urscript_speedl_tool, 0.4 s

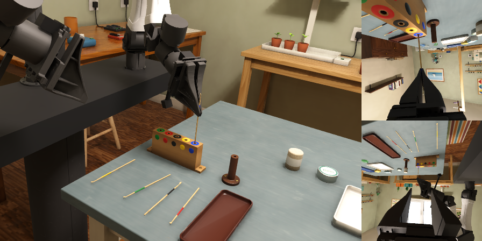R -169 218 565, 67 52 52, -60 -3 80, 45. L 66 302 725, 52 35 -78, 83 0 55, 2. Camera 453, 4 41 91, 100 -9 0

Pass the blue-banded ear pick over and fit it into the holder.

speedl(in_tool([-0.001, 0.000, 0.000, 0.00, 0.00, 0.00]), a=5) # right
rq_move(103) # right
speedl(in_tool([0.056, 0.000, 0.022, 0.00, 0.00, 0.00]), a=5) # left
rq_move(255) # left
